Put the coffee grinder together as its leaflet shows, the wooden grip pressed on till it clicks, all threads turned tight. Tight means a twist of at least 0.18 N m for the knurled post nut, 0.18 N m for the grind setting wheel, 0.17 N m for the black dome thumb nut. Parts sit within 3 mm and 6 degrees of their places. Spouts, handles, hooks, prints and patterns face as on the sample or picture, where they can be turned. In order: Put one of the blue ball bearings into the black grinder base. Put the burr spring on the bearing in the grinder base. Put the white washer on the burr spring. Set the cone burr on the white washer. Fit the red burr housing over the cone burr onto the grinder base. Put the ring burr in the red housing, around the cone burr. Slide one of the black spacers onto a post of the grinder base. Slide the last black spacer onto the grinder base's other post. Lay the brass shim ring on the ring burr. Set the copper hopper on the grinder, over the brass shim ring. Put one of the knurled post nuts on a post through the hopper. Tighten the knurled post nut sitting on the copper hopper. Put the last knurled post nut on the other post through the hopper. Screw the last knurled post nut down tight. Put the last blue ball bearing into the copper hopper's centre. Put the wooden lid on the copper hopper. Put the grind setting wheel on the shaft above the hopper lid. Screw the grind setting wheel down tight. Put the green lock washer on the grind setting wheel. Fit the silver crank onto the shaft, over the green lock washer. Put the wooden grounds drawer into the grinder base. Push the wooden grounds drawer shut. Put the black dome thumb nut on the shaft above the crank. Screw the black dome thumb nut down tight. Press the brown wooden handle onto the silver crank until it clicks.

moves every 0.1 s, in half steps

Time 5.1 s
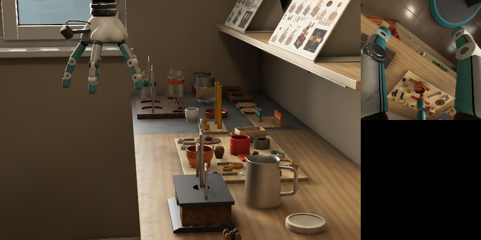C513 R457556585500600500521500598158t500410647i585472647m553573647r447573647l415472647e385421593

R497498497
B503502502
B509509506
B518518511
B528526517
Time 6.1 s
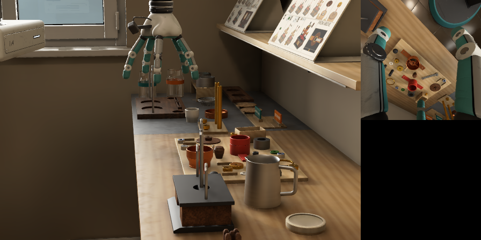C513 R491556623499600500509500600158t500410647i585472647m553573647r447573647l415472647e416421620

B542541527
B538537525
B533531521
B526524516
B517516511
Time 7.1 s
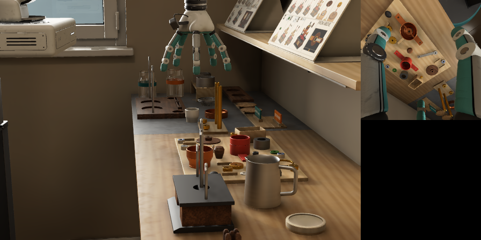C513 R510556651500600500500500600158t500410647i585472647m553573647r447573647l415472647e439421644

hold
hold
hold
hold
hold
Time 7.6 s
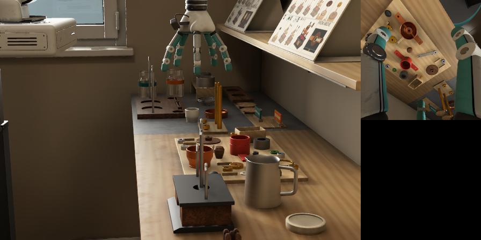C513 R511556651499600500500500600158t500410647i585472647m553573647r447573647l415472647e439421644

R499498499e497504500
Re492510500
Re487514498
R497496497e485516498
Re482518498
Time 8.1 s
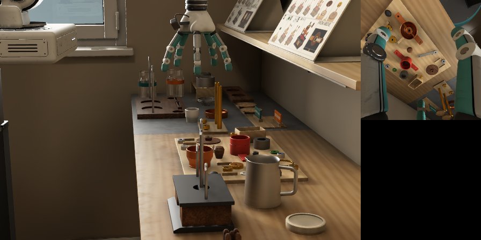C513 R511556651499600500500500600158t500410647i585472647m553573647r447573647l415472647e437424644

Re480522499
R499496499e479526497
Re477528499
Re477530499
Re479532497
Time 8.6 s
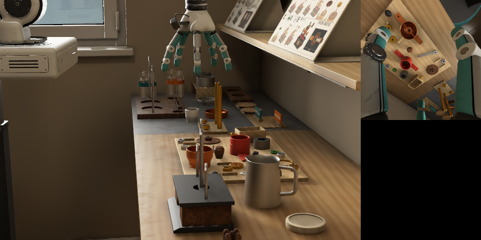C513 R511556651499600500500500600158t500410647i585472647m553573647r447573647l415472647e431431644

Re479532497
Re479532497
Re480532499
Re482532498
Re482532498
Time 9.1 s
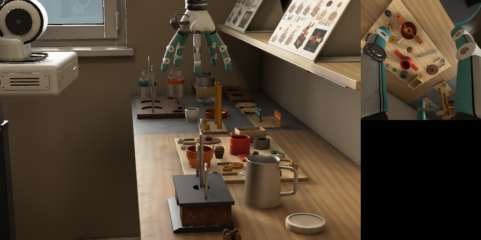C513 R511556651500600500500500600158t500410647i585472647m553573647r447573647l415472647e425440643

Re483532499
R497500497e486528499
Re490522498
Re494516500
R499500499
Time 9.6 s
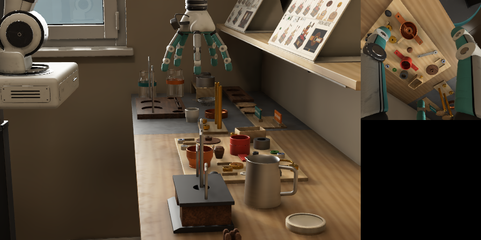C513 R511556651499600500500500600158t500410647i585472647m553573647r447573647l415472647e421447643

hold
hold
hold
R491500511500508500500t500502500i498501500m499499500r501499500l502501500
R486502523500520500500t500505500i495502500m497496500r503496500l505502500
R481508536500534500500t500508500i492503500m495493500r505493500l508502500
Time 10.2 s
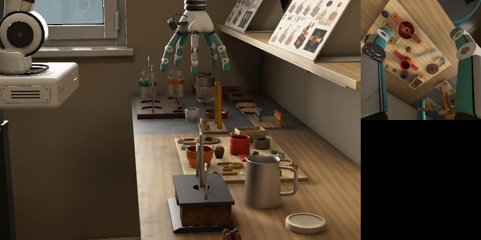C513 R510556654499600500508501600158t500413647i583473647m551571647r449571647l417473647e420447643

R479514543501548499500t500510500i491503500m494492500r506492500l509503500
R479518543501554499500t500507501i495501501m497496501r503496501l505502501
R482520540500556500500t500517503i474508503m484478503r516478503l526509503
R482524537500554500500t500496499i499500499m500499499r501499499l501500499
R483526534501550499500t500496498i503499498m501502498r499502498l497499498
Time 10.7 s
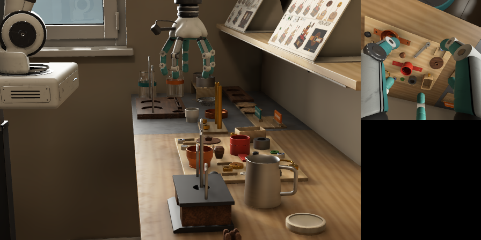C513 R505562666500600499554501584121t500428649i563479649m539554649r461554649l437480649e420447646

R486526526503538500500t500497498i504499498m502503498r498503498l496499498
R491524516503524500500t500519501i475508499m484478499r515478499l525508499
R495514507t500501499i502499499m502502499r498502499l498499499
R497502500500502500500t500495499
Rt500491499l485495499
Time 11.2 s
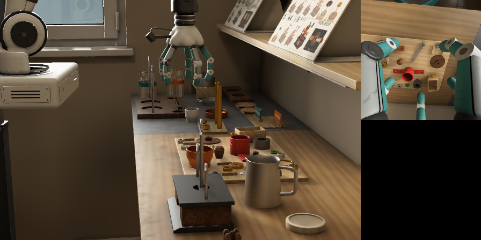C513 R503567671500600500570500571125t500427647i566478647m541556647r459556647l434479647e422447647

hold
hold
Ri501500500
R497498497
R496496496
hold
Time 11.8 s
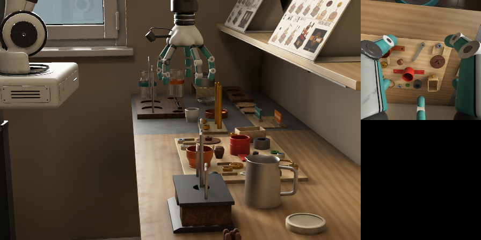C513 R503567670500600500570500571136t500424647i572476646m545561646r455561646l428477647e422447647

hold
hold
R500504500501502499500t500504500i496501500m497497500r503497500l503501500
R501510501t500508500i493502500m495494500r505494500l506502500
R501510501500502497500t500510500i490503500m494492500r506491500l509503500
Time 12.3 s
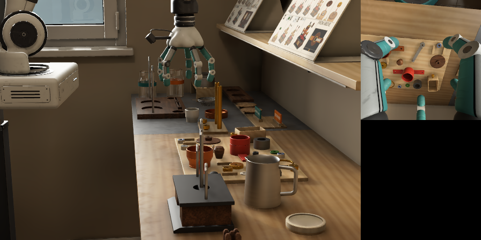C513 R504568671500600501571499571125t500430647i567478646m541557646r459557646l432478647e422448647

R503510500500504497500t500509500i490504500m494491500r506491500l510503500
R501512501t500506500i489504500m493491500r507491500l510503500
R501514501501506499500t500505500i489504500m493490500r507491500l511503500
R504518502502508496500t500505500i489503500m493490500r507491500l511504500
R504524502502510496500t500507500i489503500m493491500r507491500l511504500
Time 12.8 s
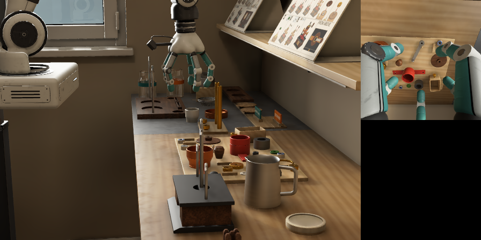C513 R505573672503600501575497567095t500440647i551483646m531543646r469543646l448483647e425448648

R503526503502512496500t500507500i489504500m493491500r507491500l511504500
R504526502503514495500t500508500i489504500m493491500r507490500l511504500
R504526502503514495500t500509500i489504500m493490500r507490500l511504500
R504526502503514495500t500510500i489504500m493490500r506491500l511503500
R503530503503514492500t500511500i490503500m494492500r506492500l511503500
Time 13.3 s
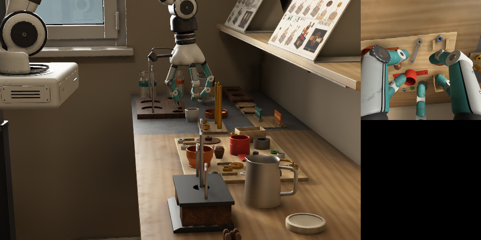C513 R507581673508600503582492556062t500454647i534489647m521529646r479529646l464488647e429450650

R503532503503516492500t500511500i495501500m498496500r503496500l506502500
R504530502505518493500t500511500i496501500m498497500r502497500l504502500
R503532500505518493500t500501500l503501499
R503530500505516493500t500510496i484505494m490486494r510486494l517505493
R501526501505512493500t500502500i499500500m500499500r500499500l501500500
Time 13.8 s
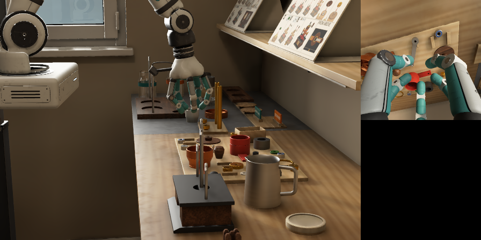C513 R508590674515599505589485542037t500468645i523492644m514519644r486520644l478493644e433452651

R500522500504510496500t500503500i503499501m502503501
R499522499503510497500t500504498i496501498m498497498r502497498l504501498
R500522500503510497500t500501501i504499501m502503501r498503501l497499501
R500520500503508495500l496499501
R499516499502506496500
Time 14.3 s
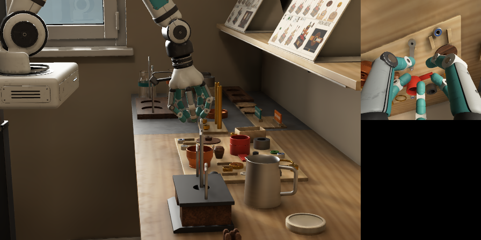C513 R509597674519598506592480534044t500469647i528491646m517524646r483524646l472491646e437454652

R499514499501506499500
R500512500501504499500
R499510499501502499500
R499508499501502499500
R500508497501502499500
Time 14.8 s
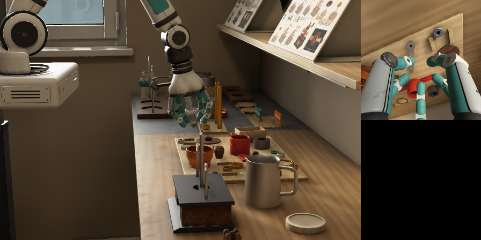C513 R509600675520598506593479530046t500469647i529490646m518525646r482525646l471491646e440456653

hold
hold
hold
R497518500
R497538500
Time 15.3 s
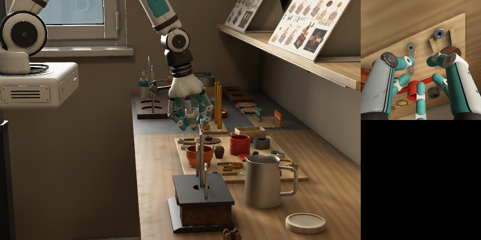C513 R509604675520598506593479530046t500469647i529490646m518525646r482525646l471491646e442457654

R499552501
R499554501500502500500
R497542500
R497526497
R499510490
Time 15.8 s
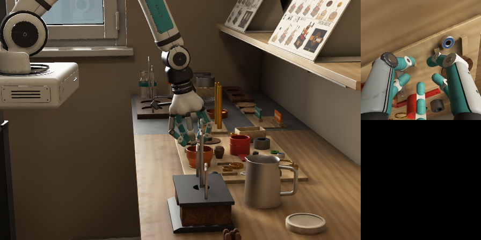C513 R509615675520598506593479529046t500469647i529490646m518525646r482525646l471491646e450463657

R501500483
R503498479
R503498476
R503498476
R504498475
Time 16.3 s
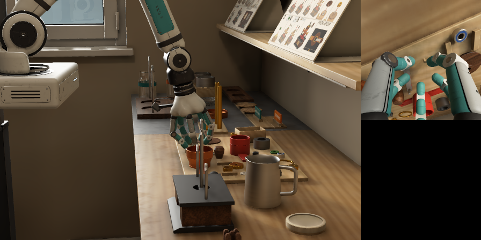C513 R511615669520598506593479529046t500469647i529490646m518525646r482525646l471491646e451464654

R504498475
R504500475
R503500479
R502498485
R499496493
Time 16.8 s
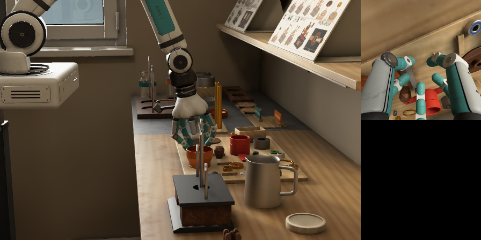C513 R512615664520598506593479529046t500469647i529490646m518525646r482525646l471491646e452464651

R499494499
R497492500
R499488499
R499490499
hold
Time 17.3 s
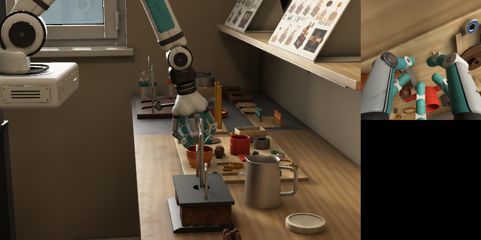C513 R512613664520598506593479529046t500469647i529490646m518525646r482525646l471491646e451463651

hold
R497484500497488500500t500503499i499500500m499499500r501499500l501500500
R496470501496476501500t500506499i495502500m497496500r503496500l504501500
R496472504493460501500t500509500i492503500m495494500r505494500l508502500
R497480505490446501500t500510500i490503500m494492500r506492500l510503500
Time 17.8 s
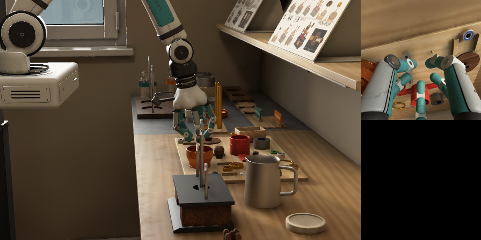C513 R511608665518598506584482551034t500476647i524492647m515520647r485521647l476492647e448460651

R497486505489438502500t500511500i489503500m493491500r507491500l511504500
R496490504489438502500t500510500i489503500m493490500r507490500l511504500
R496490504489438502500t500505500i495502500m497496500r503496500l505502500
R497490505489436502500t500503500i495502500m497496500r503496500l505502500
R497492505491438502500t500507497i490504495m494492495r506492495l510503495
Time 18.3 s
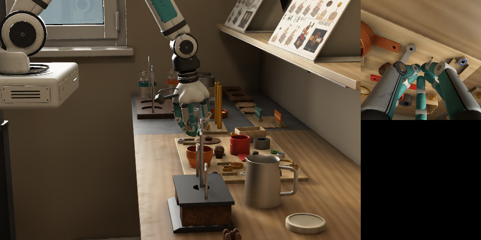C513 R511606667512599505540491591011t500487646i513496647m508511647r492511647l487496647e447460651

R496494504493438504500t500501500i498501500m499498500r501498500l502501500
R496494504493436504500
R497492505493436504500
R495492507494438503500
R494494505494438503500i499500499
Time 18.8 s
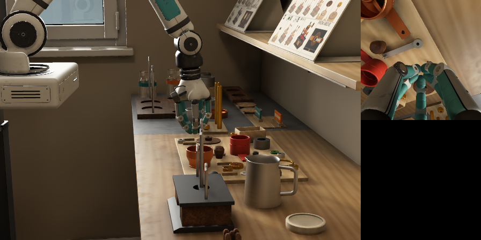C513 R510605669506600504481498598010t500488647i512496647m508510647r492510647l488496647e447460652

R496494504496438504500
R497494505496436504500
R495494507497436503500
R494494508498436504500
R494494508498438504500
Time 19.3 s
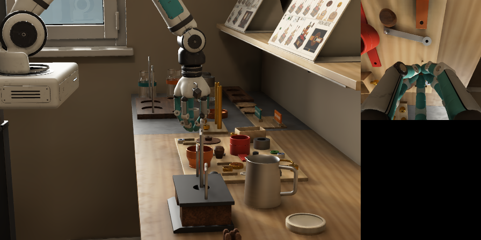C513 R509603671500600502428499569009t500488647i512496647m508510647r492510647l488496647e447460653

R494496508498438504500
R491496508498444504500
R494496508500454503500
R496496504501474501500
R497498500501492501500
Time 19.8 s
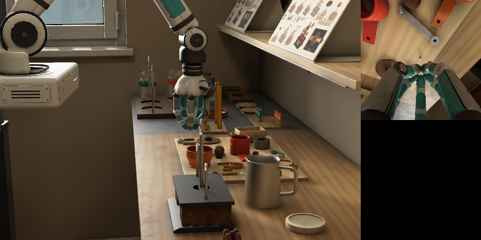C513 R507603673497600501407496536009t500488647i512496647m508510647r492510647l488496647e448461655

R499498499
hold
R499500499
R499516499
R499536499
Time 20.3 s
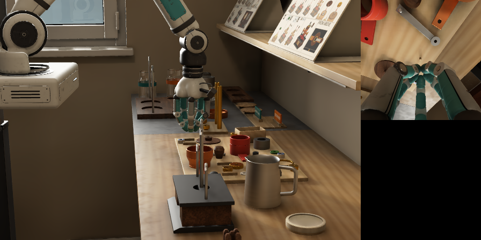C513 R508606674496600501407496536009t500488647i512496647m508510647r492510647l488496647e449462655

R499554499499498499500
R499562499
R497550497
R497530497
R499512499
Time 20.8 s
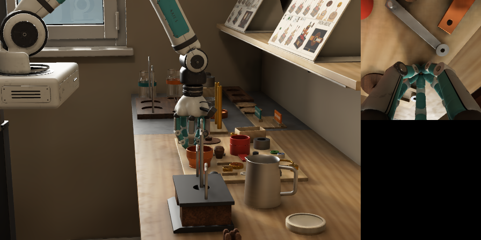C513 R508618673497600501407497535009t500488647i512496647m508510647r492510647l488496647e457469658

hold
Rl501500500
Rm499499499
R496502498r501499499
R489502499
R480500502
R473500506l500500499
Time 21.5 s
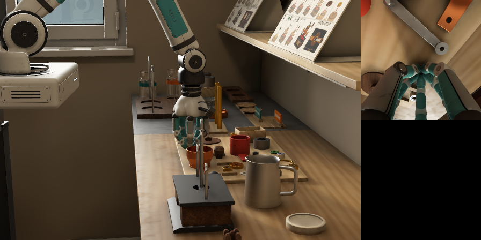C513 R506618674497600501406497535010t500486647i512496647m507510647r493510647l488496647e456469658

R467502505t500502499
R463504506t500506498l500501500
R459506508t500510496l500501500
R457506506t500513495
R459506505501498504500t500513495
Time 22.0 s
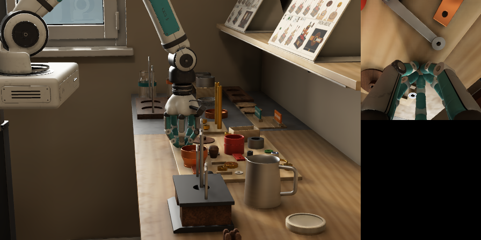C513 R500618676498600501406498535013t500481649i512496647m507510647r493510647l489496647e453466659

R460506506t500514494
R460504506t500513494
R461504505t500512494
R461504505
R463502506t500510494
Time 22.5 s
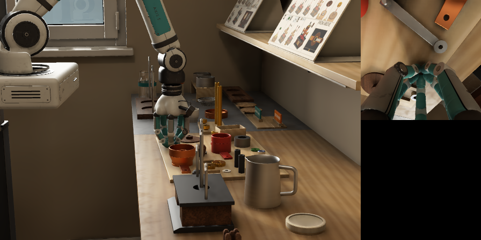C513 R492618678498600501406498535009t500487647i512496647m507510647r493510647l489496646e450464661

R463502506
R463502506t500510494
R464500505
R470500503
R477500502t500510495
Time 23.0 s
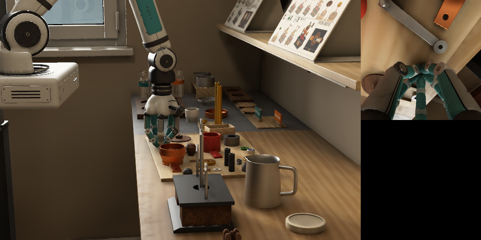C513 R485618680497600501406497534009t500488647i512496647m507510647r493510647l489497646e447463662

hold
hold
hold
R497500497
R503500495
R506496495
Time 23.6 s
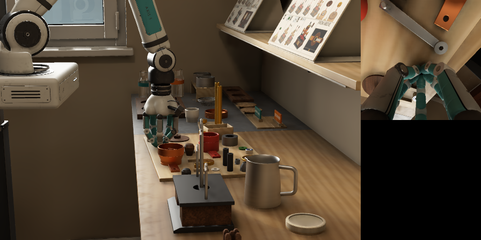C513 R485618680497600501406497534007t500490646i512496646m507510647r493510647l488497646e448463662

R504488496t500505496i502500501m501501500r499501500l499499501
R503478497t500496499i505498500m503504500r497503500l495497500
R500470494t500489501i507497500m505506500r495506500l492496500
R502466487t500485502i509496500m506508500r494508500l490496500
R507464481499502499500t500485502i511496500m507509500r493509500l489496500
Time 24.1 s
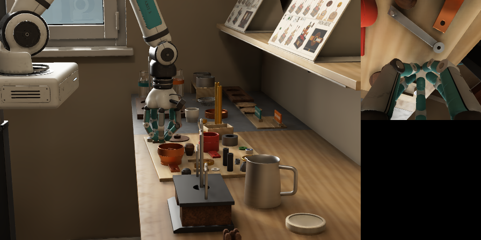C513 R486612679497600501406497534022t500482645i518494646m512516647r489516647l481494646e444460660

R516464467497506500500t500487501i511496500m507510500r493509500l489496500
R522466453494510500500t500488500i511496500m507510500r493510500l489496500
R529470439493514498500t500489500i511496500m507510500r493510500l489496500
R534472427490516498500t500489500i511496500m507509500r493510500l489496500
R538474420487520498500t500489500i512496500m507509500r493509500l489496500
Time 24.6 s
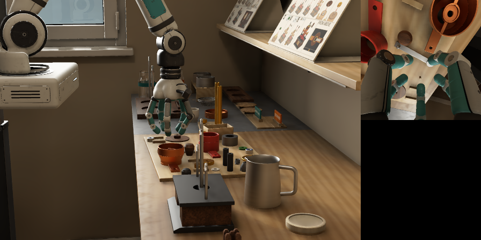C513 R493604665498600496410500544059t500462646i535488646m522530646r478530647l465489646e441456652

R539478417487524498500t500489500i512496500m507509500r493509500l489496500
R540482416486528496500t500489500i511497500m507510500r493509500l489497500
R540486413485528495500t500492500i508498500r495508500l491497500
R542488414485526495500r497505500
R542488414485526495500i503499500
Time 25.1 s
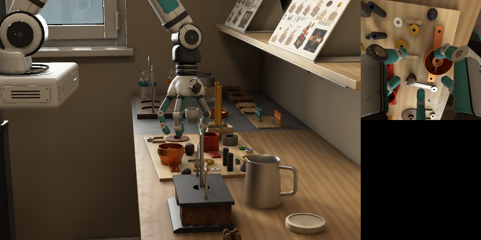C513 R505599641498599484424509565088t500448646i549484646m530542647r470542647l451484646e443457645

R540490416486526494500
R539494417486524494500
R537496421489520494500
R534498430490516495500
R527500441492512494500
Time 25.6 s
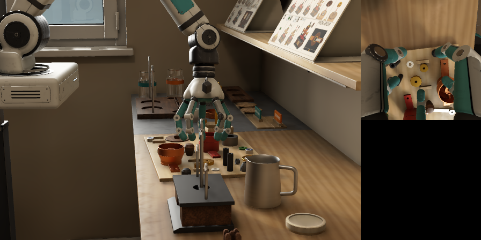C513 R515598619498597474440520578089t500447646i550484646m531542646r469543647l450483646e449461638

R523504450493508495500
R516506461496506498500
R513506472
R505502485499500499500
hold
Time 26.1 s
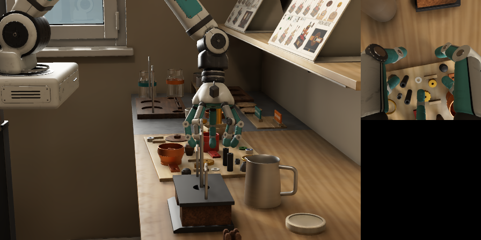C513 R520599610499596471444523580089t500447646i550484646m531542646r469543647l450483646e453464635

hold
hold
hold
hold
R503510500
R506524500
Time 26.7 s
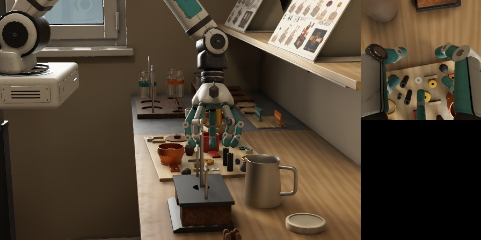C513 R520600610499596471444524579089t500447646i550484646m531542646r469543647l450483646e453464635

R507540502
R507548502
R506548500
R501540499
R497526500
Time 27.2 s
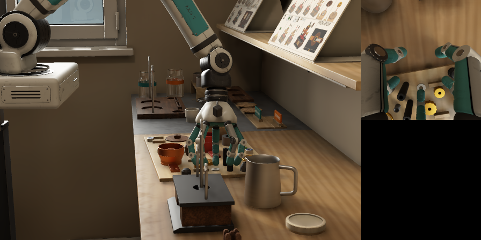C513 R522612610499596470444524579089t500447646i550484646m531542646r469543647l450483646e461471634

R499514499
R500506492
R499502484
R501502480500502500500
R504502478r498503501
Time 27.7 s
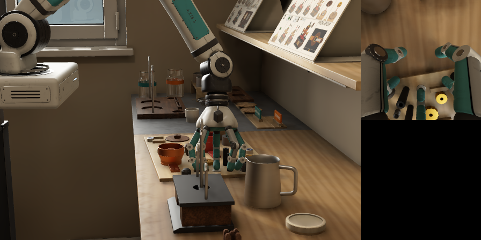C513 R523614608499596471444523580088t500447646i550484646m531542646r470541646l450483646e462473633

R503500476r497503501
R501500477r497504501
R501502480
R499502484
R498500491r497504501
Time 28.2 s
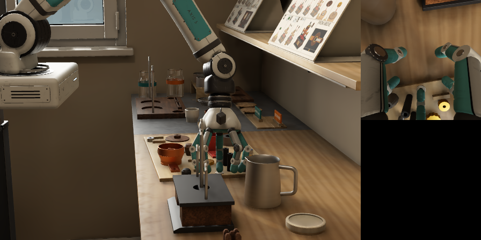C513 R524614603499596472445523580089t500447646i550484646m531542646r469542646l450483646e463474630

R496498498
R497494500
R497490500r498503501
Rr499502501
Rr501499500
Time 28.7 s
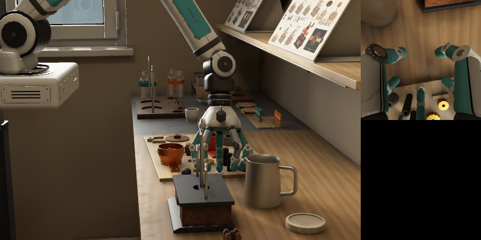C513 R524613603499596471445524580092t500447646i550484646m531542646r467546647l450483646e462473630

Rr502498499
Rr502497499
R499496499
R499486499501498499500
R497476500503496500500
R497474497513492502500
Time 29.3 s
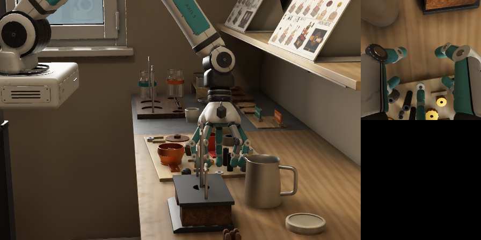C513 R524610603499596473443522579089t500447646i550484646m531542646r469543646l450483646e460471630

R497480497521486503500
R499484496524480503500
R499488496525480501500
R499488496525482501500
R499488496523482501500
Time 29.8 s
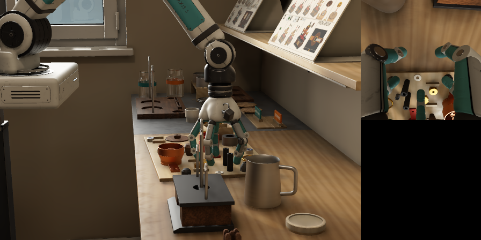C513 R524606603500600496430503571089t500447646i550484646m531542646r469543646l450483646e457469624

R499492499514488501500
hold
R497498500
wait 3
R499498501
hold
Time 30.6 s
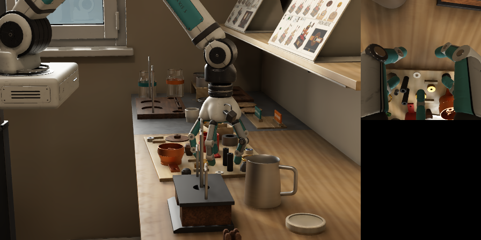C513 R524606603500600500427500569089t500447646i550484646m531542646r469543646l450483646e456469623

hold
R497498500501500499500
hold
hold
Rt500498501i503499501m501502501r499502501l496499501
